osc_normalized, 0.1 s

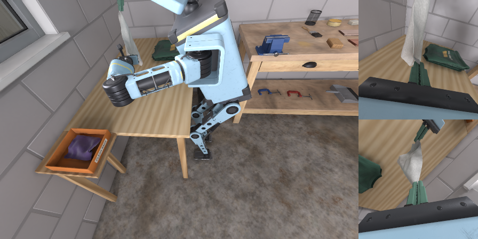R 537 -190 1242, 29 14 -95, 48 83 27, 1. L 507 -71 1011, 19 -95 -25, -98 -19 -1, 2. Base. Camera 49 820 1481, 14 -62 -77, -99 -12 -8

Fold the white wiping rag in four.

[-0.028, 0.015, -0.011, 0.031, 0.021, -0.066, 1.00, -0.019, 0.068, 0.022, 0.039, 0.005, -0.010, 0.99, 0.000, 0.000, 0.000]
